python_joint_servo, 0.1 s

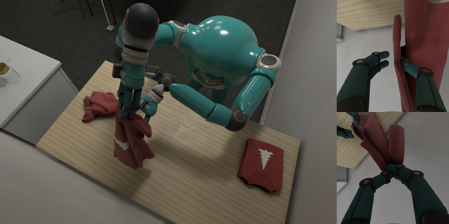R joints 150 44 -52 51 67 -108 -17, 654 -132 476, 61 1 -79, 50 77 39, 0, tips 0 -1 142, 12 -4 142, -12 8 147. L joints 122 21 -62 90 -150 83 162, 616 -187 222, 84 -31 -45, 34 94 -1, 16, tips 0 17 145, 12 -16 146, -12 -16 146. Torso joints 329. Base. Camera 812 75 950, -40 -19 -90, -44 90 1
right.servo_j([2.624, 0.766, -0.903, 0.885, 1.170, -1.879, -0.289])
right.gripper.move(0.000)
right.move_thumb(0.000, -0.001, 0.142)
right.move_index(0.012, -0.004, 0.142)
right.move_middle(-0.012, 0.008, 0.147)
left.servo_j([2.128, 0.370, -1.090, 1.572, -2.611, 1.450, 2.832])
left.gripper.move(0.016)
left.move_thumb(0.000, 0.017, 0.145)
left.move_index(0.012, -0.016, 0.146)
left.move_middle(-0.012, -0.016, 0.146)
torso.move(0.329)
base.move(0.000, 0.000, 0.000)

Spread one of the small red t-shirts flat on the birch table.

right.move_thumb(0.000, 0.017, 0.130)
right.move_index(0.012, -0.013, 0.136)
right.move_middle(-0.012, -0.014, 0.135)
left.move_thumb(0.000, 0.017, 0.146)
